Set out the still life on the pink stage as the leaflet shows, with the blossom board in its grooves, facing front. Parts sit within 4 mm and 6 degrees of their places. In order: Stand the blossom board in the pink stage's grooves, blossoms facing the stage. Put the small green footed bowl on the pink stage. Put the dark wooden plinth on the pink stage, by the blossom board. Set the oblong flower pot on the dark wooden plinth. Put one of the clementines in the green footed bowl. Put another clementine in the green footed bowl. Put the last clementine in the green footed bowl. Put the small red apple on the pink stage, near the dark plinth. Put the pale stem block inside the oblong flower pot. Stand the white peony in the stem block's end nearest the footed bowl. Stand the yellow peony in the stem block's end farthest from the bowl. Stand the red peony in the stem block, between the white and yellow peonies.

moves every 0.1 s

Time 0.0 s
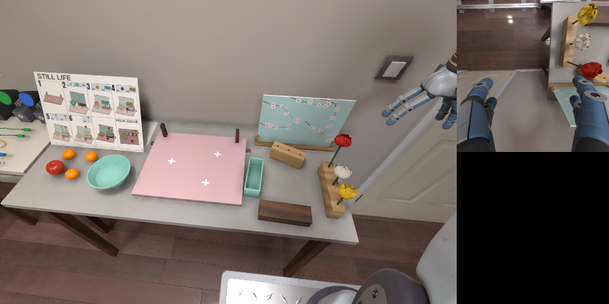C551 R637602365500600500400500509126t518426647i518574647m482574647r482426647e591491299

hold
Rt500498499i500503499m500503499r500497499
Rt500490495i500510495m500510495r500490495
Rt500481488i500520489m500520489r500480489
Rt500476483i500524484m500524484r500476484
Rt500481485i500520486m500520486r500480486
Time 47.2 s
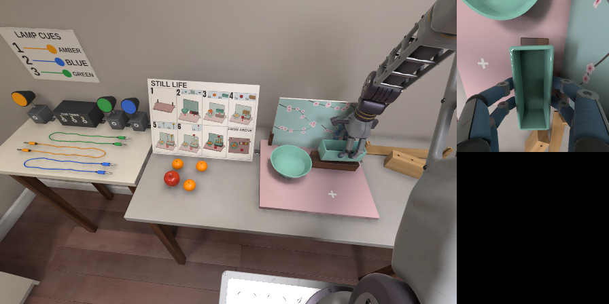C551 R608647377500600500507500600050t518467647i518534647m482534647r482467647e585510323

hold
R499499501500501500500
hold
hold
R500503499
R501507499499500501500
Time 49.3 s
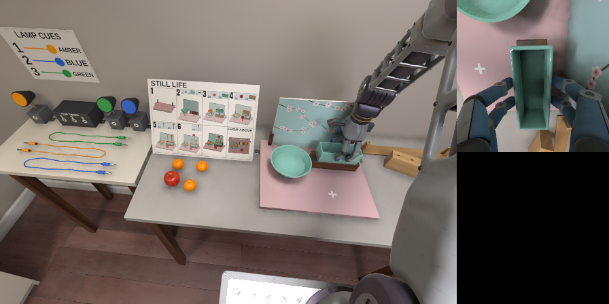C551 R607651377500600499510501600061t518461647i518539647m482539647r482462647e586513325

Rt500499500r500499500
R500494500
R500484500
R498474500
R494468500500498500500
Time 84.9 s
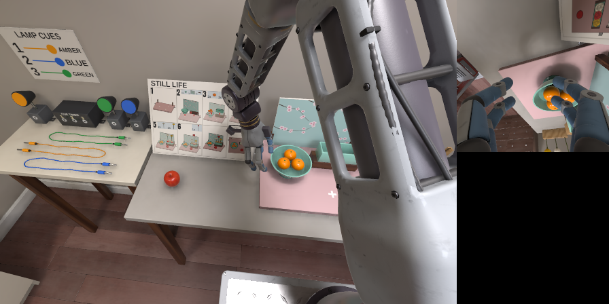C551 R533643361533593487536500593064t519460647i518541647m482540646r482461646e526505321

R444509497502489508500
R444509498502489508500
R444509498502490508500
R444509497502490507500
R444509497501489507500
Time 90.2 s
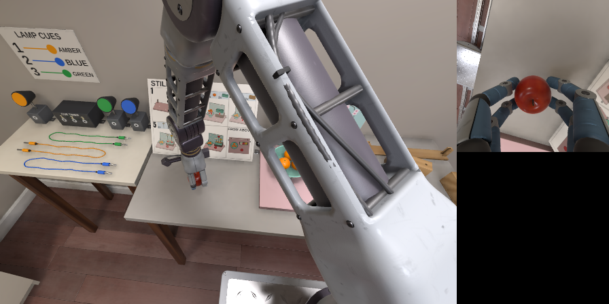C551 R479657351500600501465499594042t519471647i518530646m482528646r482474646e504511315

R554491485500490499500
R554490485500490500500
R554491485500489500500
R555491487500489500500
R556491488500489499500
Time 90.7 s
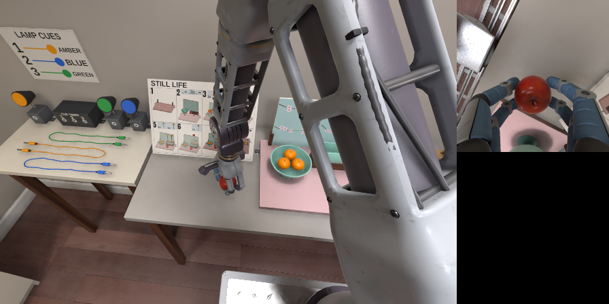C551 R504653344499600501450499586042t519471647i518530646m482528646r482474646e520501315

R556491491500490499500
R556491492499490499500
R556491495499490499500
R557491498500489500500
R557491500500489500500
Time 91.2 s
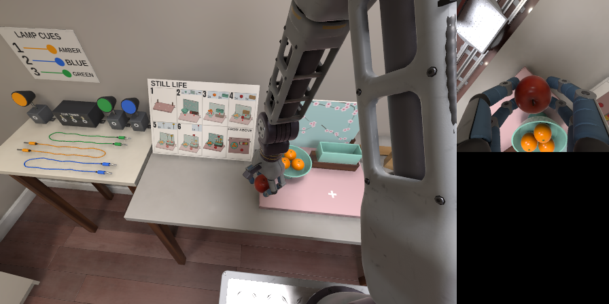C551 R535648340500600500434500575042t519471647i518530646m482528646r482474646e540495315

R557490502500489499500
R556491503500489499500
R557491504500490499500
R557491504500490500500
R557491504500489500500
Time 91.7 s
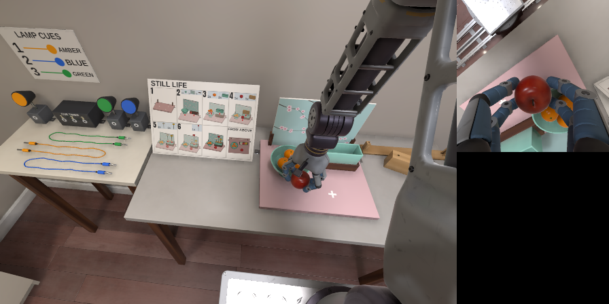C551 R564644341499600500421499561042t519471647i518530646m482528646r482474646e560492312

R557493504500489499500
R557497505500489499500
R553508504500490499500
R548522503500490499500
R536534502500490499500
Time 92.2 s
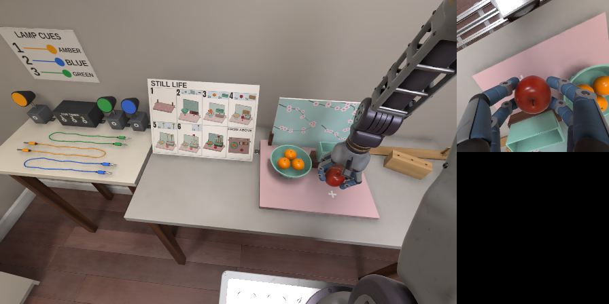C551 R591646343500600500411500546042t519471647i518530646m482528646r482474646e578495311

R523538502500491500500
R511534501500493500500
R505526500500495499500
R501516499
hold
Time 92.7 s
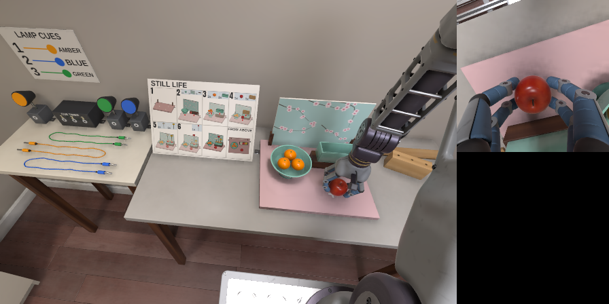C551 R597661343500600500406500535042t519471647i518530646m482528646r482474646e586507320

hold
hold
R500500501
R500501501
R500505500
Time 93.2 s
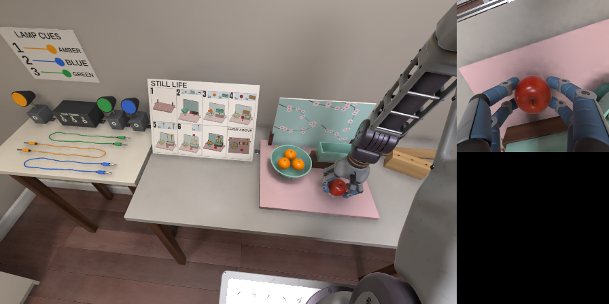C551 R597661344500600500407500536042t519471647i518530646m482528646r482474646e586508321

R501509500
R501510500
R501508500
R500504500
hold
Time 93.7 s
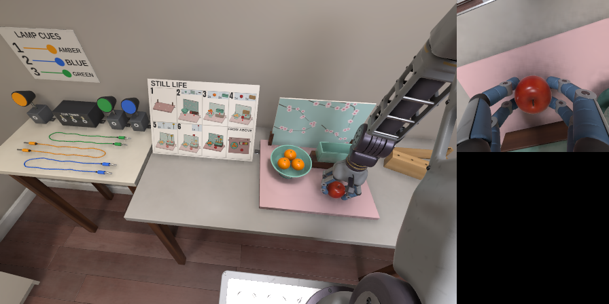C551 R598665344500600500407500536042t519471647i518530646m482528646r482474646e588511323

hold
Rt500506499i500492499m500493499r500507499
Rt500502500i500497500m500497500r500502500
Rt500499500i500501500m500501500r500499500
hold
Rt500499500i500501500m500501500r500499500
Rt500499500m500501500
Rt500497500i500503500m500503500r500497500
Rt500493500i500507500m500507500r500491500
Rt500493500i500508500m500508500r500490500
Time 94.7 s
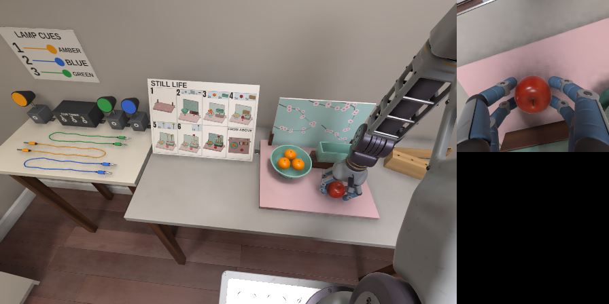C551 R597665344500600500407500536051t519467647i518534647m482533647r482469646e587511323

Ri500505500m500506500
Ri500501500m500503500
hold
R500498500
R500489500
R500478500
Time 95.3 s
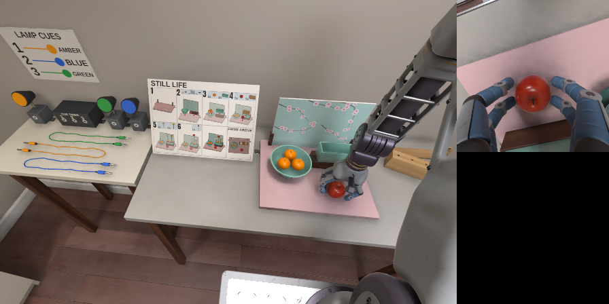C551 R597664344500600500407500536060t519462647i518538647m482538647r482462646e587510322

R502469500500502500500
R506467501500506500500
R518474501500512500500
R529485502500517500500
R536494503500520501500
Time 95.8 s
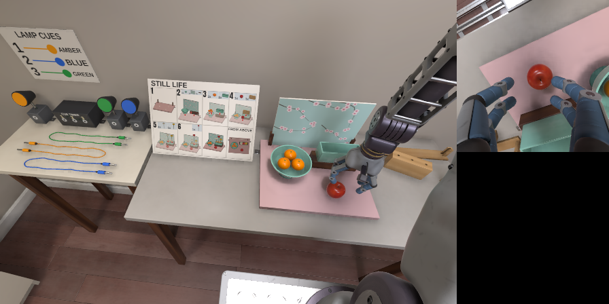C551 R604651344500600500413500549060t519462647i518538647m482538647r482462646e588500313

R537497503500521500500
R537500503500521500500
R537502503500520500500
R537502504500520500500
R537502506500520500500
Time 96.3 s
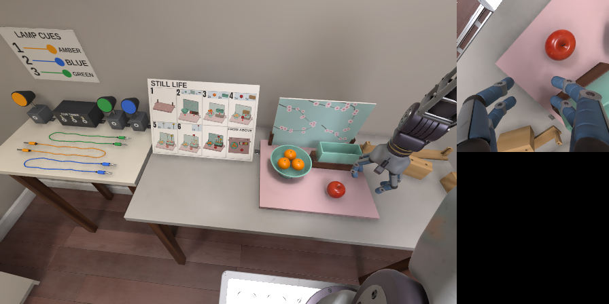C551 R622650346500600500435500576060t519462647i518538647m482538647r482462646e598504310

R536502508500520499500
R536502510500520499500
R535502511500520500500
R535502513500520500500
R534502515500520500500
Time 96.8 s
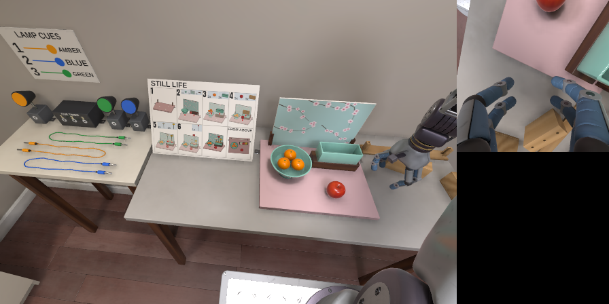C551 R639651350500600500463500593060t519462647i518538647m482538647r482462646e607510310

R533502517500520499500
R533502518500521500500
R532501519500520500500
R531502520500520500500
R530502520500520499500
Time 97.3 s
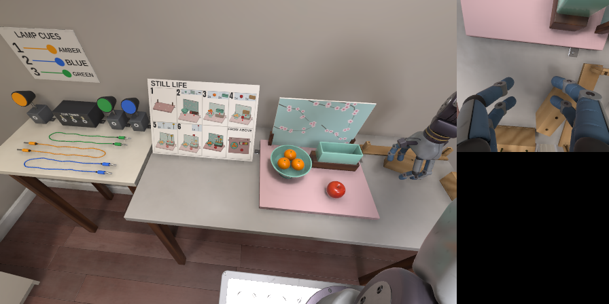C551 R657652360499600499501501600060t519462647i518538647m482538647r482462646e614520313

R531502521501520499500
R531501521501520499500
R531502521500520500500
R530502520500520500500
R527502517500518500500
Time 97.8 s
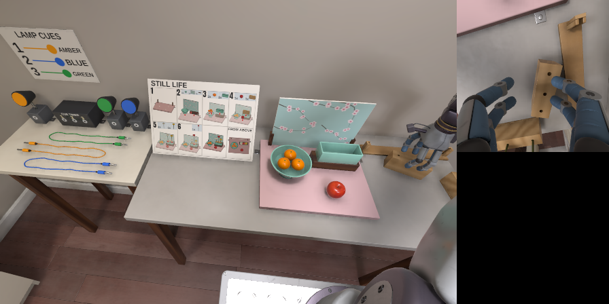C551 R671653369500600499532501595060t519462647i518538647m482538647r482462646e620534316

R521501514500514499500
R512501508500508499500
hold
R501499500501500500500
hold
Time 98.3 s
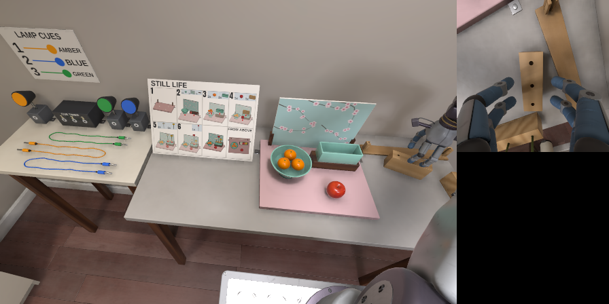C551 R678653374500600500547500588060t519462647i518538647m482538647r482462646e622540317

hold
hold
R500508500
R500516499
R500519499
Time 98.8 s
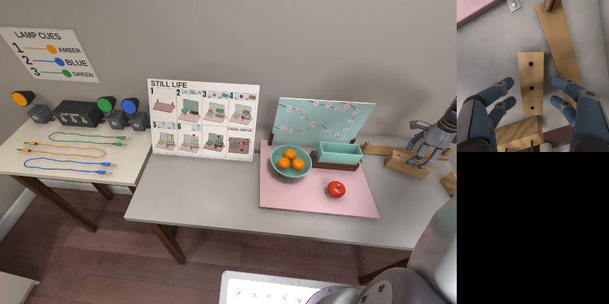C551 R678657374500600500547500588060t519462647i518538647m482538647r482462646e623542317

R500514499
R501508499
hold
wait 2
Rt500502500i500498500m500498500r500502500
Rt500505500i500495500m500495500r500505500
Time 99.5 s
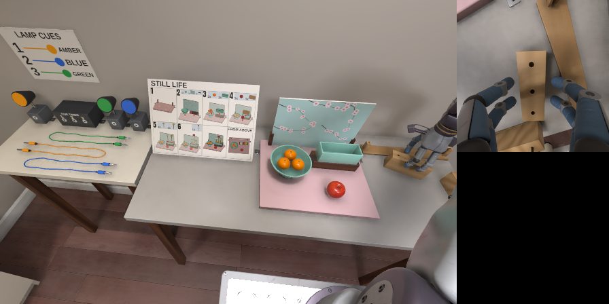C551 R678660373500600500547500588059t519463647i518538647m482538647r482463646e624544318

Rt500505500i500495500
Rt500506500i500495500m500495500r500505500
Rt500506500i500495500m500495500r500505500
Rt500506500i500495500m500495500r500505500
Rt500506500i500494500m500495500r500505500
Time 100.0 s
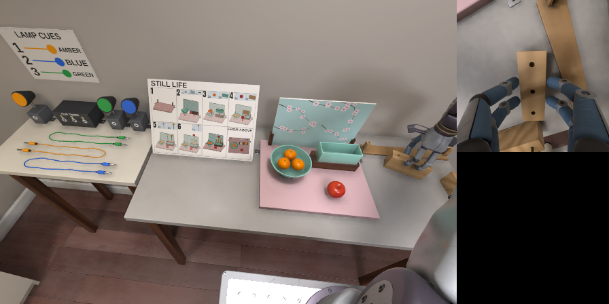C551 R678660373500600500547500588042t519472647i518530647m482530647r482470646e624544318

Rt500506500i500494500m500495500r500505500
Rt500501500i500499500m500495500r500505500
Rt500502499i500498499m500499500r500501500
Rt500507498i500491498m500493498r500506499
Rt500512497i500485496m500487496r500513497
R500498500t500514496i500480495m500482495r500517495
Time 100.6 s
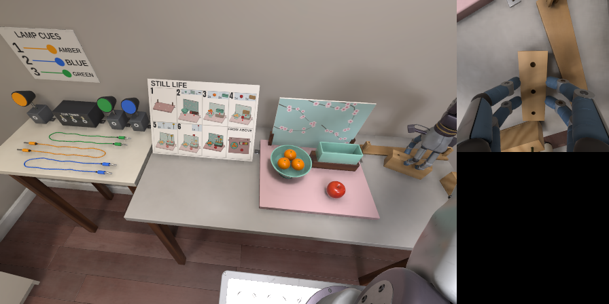C551 R678660373500600500547500588038t519474647i518528647m482528646r482473647e624544318

R500489500i500481494
R499477500500499500500
R498461500500496500500
R495450499500494500500
R487445497500493500500
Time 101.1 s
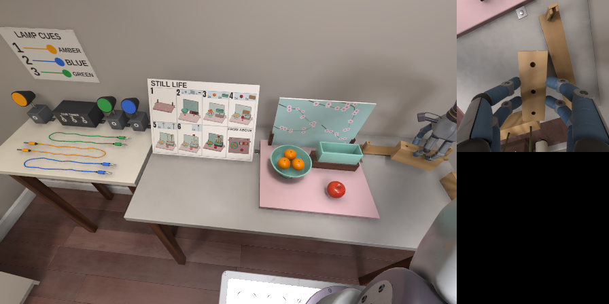C551 R677643373500600500542500591037t519474647i518528647m482527646r482474646e621534315

R476449493500493500500
R463460490500493500500
R454471487500493500500
R447483487499494501500
R444489488499494501500
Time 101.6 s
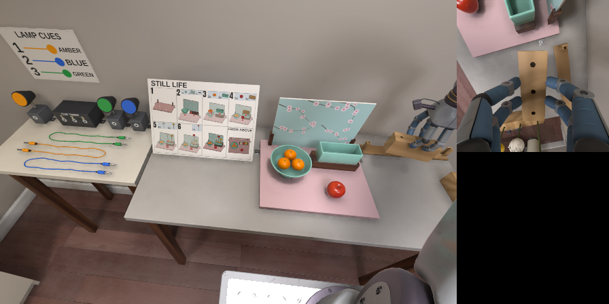C551 R659628368501600501532499595037t519474647i518528647m482527646r482474646e608511310

R442493493499493501500
R442493498500493500500
R442493506500493500500
R443493511500493500500
R444495517500493501500
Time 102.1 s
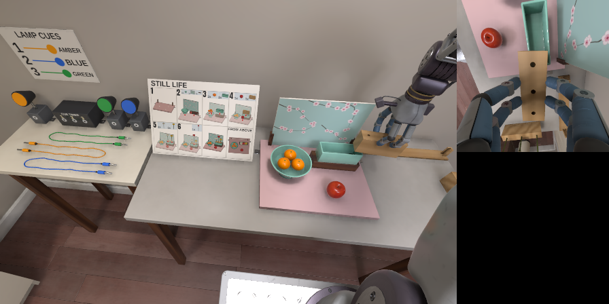C551 R630625369501600500520499598037t519474647i518528647m482527646r482474646e592499309

R446497520500493501500
R452503520500494501500
R460509516500495500500
R475514510500496500500
R487514506
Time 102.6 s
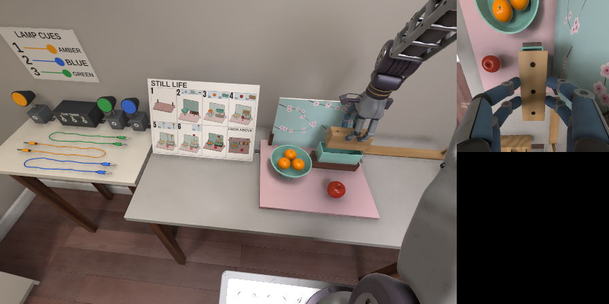C551 R608628377501600500510500599037t519474647i518528647m482527646r482474646e582499314

R496510502500499501500
hold
hold
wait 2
R501501500500499500500
R502503500499499500500
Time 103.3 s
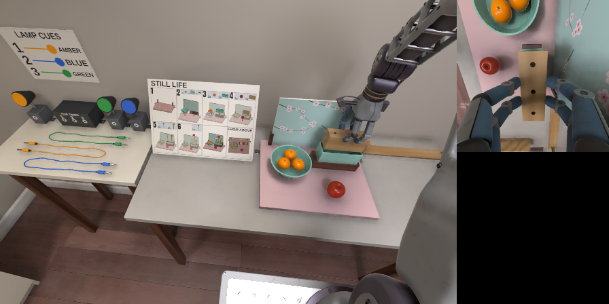C551 R607630377500600500509500600037t519474647i518528647m482527646r482474646e582500316

R502504500
R501504500
R500504500
R500505500
R500505500
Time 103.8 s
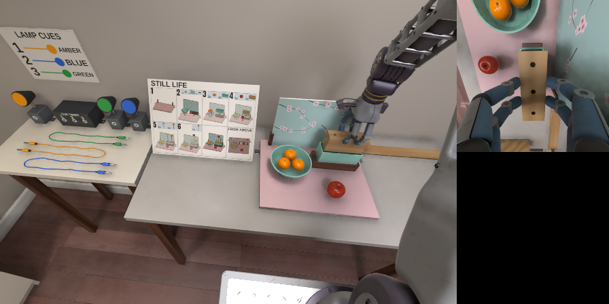C551 R607632377500600499509501600037t519474647i518528646m482527646r482473646e582502317

R500500500
hold
Ri500483496r500517495
hold
hold
hold
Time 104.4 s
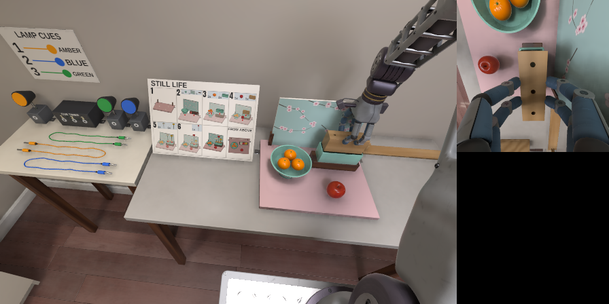C551 R607632377500600499509501600037t519474647i518528647m482527646r482473646e582502317

R500500500
hold
hold
R500497500
R500493500
R500491500
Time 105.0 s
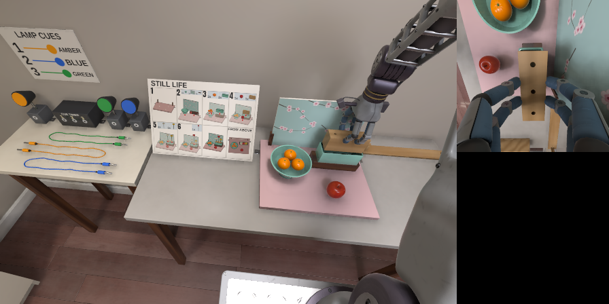C551 R607631377500600499509501600038t519474647i518528647m482527646r482473646e582501316

R500492500
hold
hold
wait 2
R500501499
R500503498501499500500
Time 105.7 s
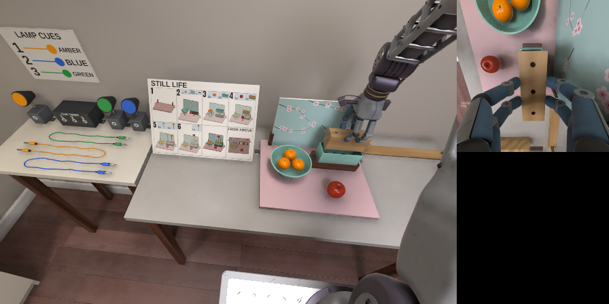C551 R607629377500600499509501600038t519474647i518528647m482527646r482473646e582500316

R500505497
R500505498
R500506500
R500506501
R500505500
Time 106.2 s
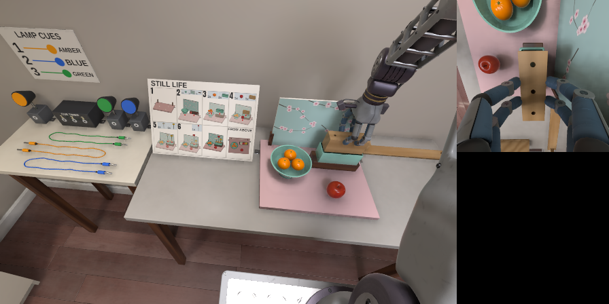C551 R608632377500600500508500600037t519474647i518528647m482527646r482473646e582501316

R500505500
R500500500
hold
hold
hold
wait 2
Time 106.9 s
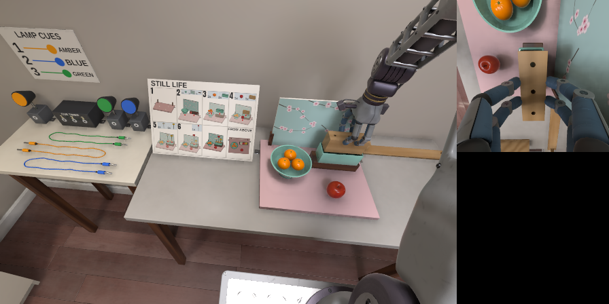C551 R608632377500600500508500600038t519474647i518528647m482527646r482473646e582501316

R500497500
R500493500
R500491500
R500492500
R500495500
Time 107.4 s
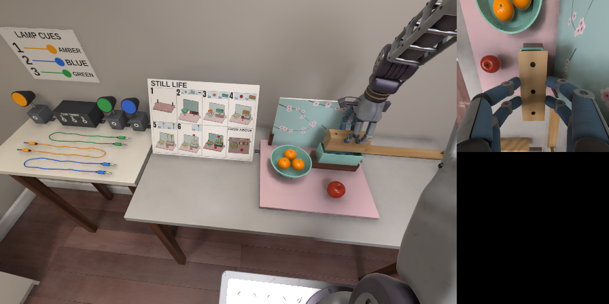C551 R607629377500600500508500600038t519474647i518528647m482527646r482473646e582500315

hold
hold
hold
R500501500
R499503500499500500500
R499505500
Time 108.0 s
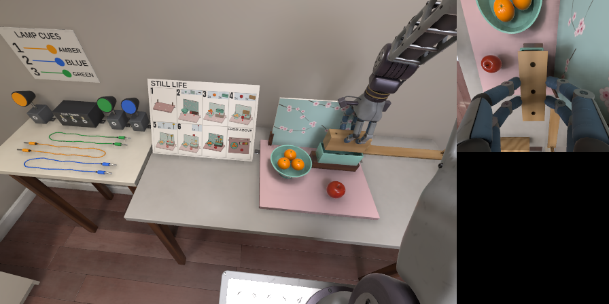C551 R607629377500600499508501600038t519474647i518528647m482527646r482473646e582500315

R499506500
R500506499
R500506500
R500506500
R500506500
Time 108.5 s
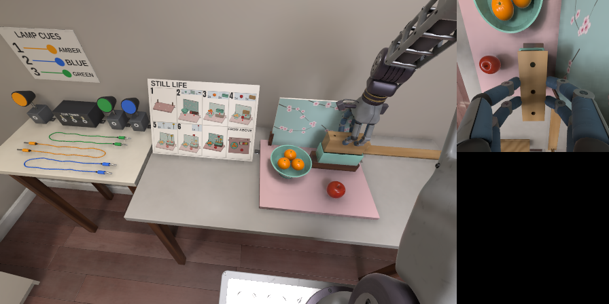C551 R607632377500600499508501600037t519474647i518528647m482527646r482473646e582501317

R500500500
hold
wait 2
R500500500
hold
R500499500
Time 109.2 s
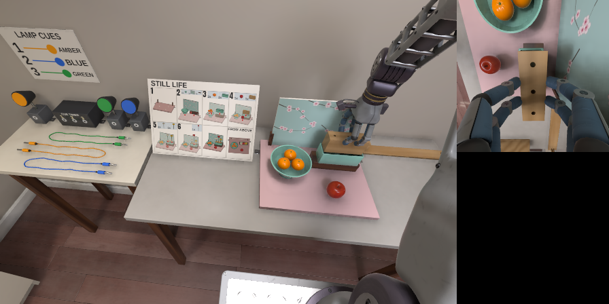C551 R607632376500600499508501600037t519474647i518528647m482527646r482473646e582501316

R500496500
R500493500
R500491500
R500492500
hold
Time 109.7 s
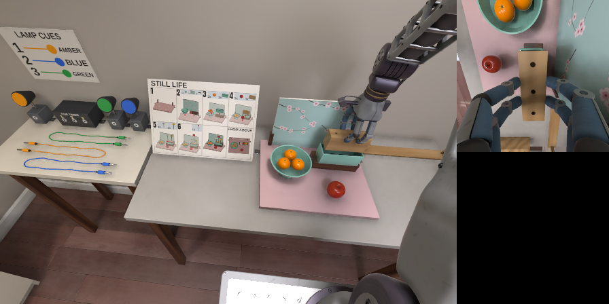C551 R607629376500600499508501600038t519474647i518528647m482527646r482473646e582500315

hold
hold
hold
R500502498
R500504497
R501505497
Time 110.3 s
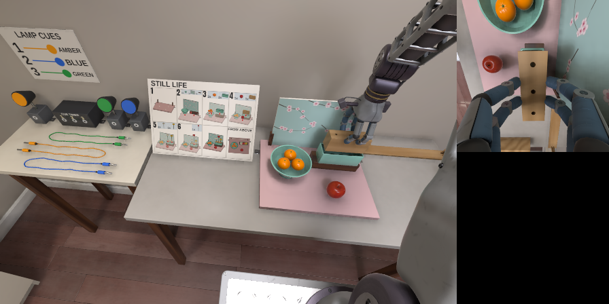C551 R607630376500600499508501600038t519474647i518528647m482527646r482473646e582500315

R501504499
R500505500
R500505500
R500506500
R500505500i500482495r500517494
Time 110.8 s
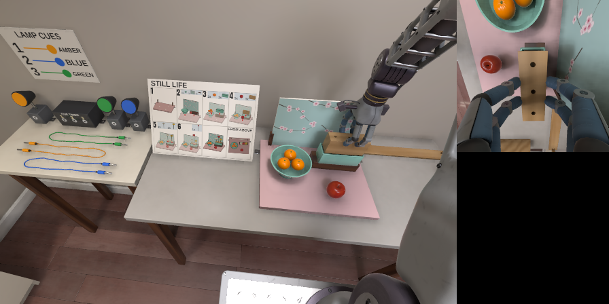C551 R607632376500600499508501600038t519474647i518528647m482527646r482474646e582501316

R500504500
hold
hold
hold
R500506500
R500513500
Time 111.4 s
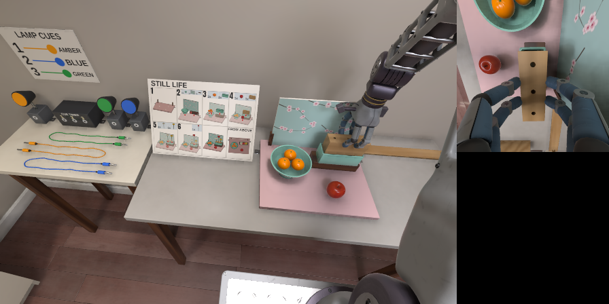C551 R608635375500600499508501600037t519474647i518528647m482527646r482474646e583502317

R500519500501500501500
R500519500
R500518499
R500516499
R500510500
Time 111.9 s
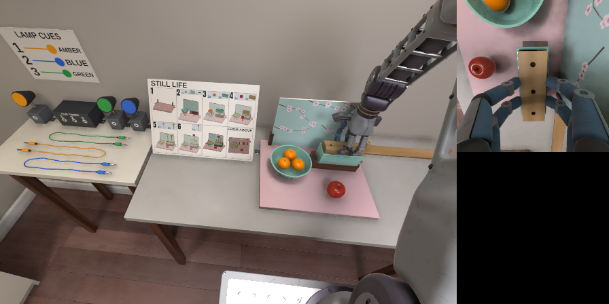C551 R607643375499600500508500600037t519474647i518528647m482527646r482474646e585507321

R500505502
R500501504
R500500504
R501500504
R501500503
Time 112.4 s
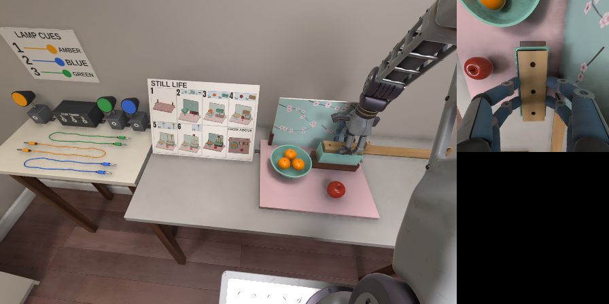C551 R608644377499600500508500600037t519474647i518528647m482527646r482474646e585508322

R500501502
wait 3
R500501500t500506498i500491498m500492498r500509498
Rt500499500i500499500m500499500r500501500
Ri500501500m500501500r500499500
hold
